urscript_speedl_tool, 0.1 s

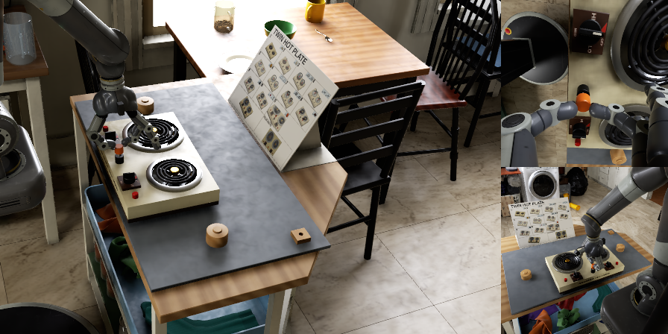R -269 1064 1494, 7 99 -10, 90 -3 44, 16, tips 0 -22 158, 30 100 175, 0 17 160, -30 95 176. Base. Camera 2050, 5 59 80, 100 -8 0

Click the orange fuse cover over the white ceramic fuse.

speedl(in_tool([0.002, -0.008, 0.028, 0.00, 0.00, 0.00]), a=5)
rq_move(254)
set_thumb([0.000, 0.000, 0.000])
set_index([0.000, 0.000, 0.000])
set_middle([0.000, 0.000, 0.000])
set_ring([0.000, 0.000, 0.000])
set_base([0.000, 0.000, 0.00])
